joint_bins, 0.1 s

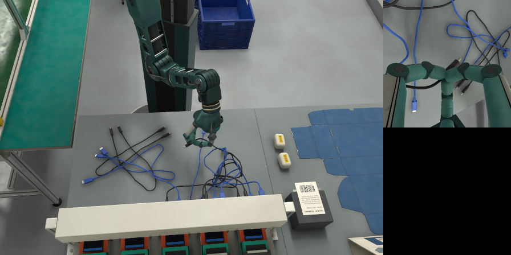R joints -65 7 118 -14 -91 149, 325 280 118, 43 -29 -85, -20 -95 23, 1, tips 0 -11 137, 5 3 134, -9 5 137. Torso joints 690. Base. Camera 838 427 1086, -50 -15 -85, -35 94 4

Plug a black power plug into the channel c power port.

137 128 137 139 124 108 0 128 128 128 128 128 128 128 128 128 128 128 128 128
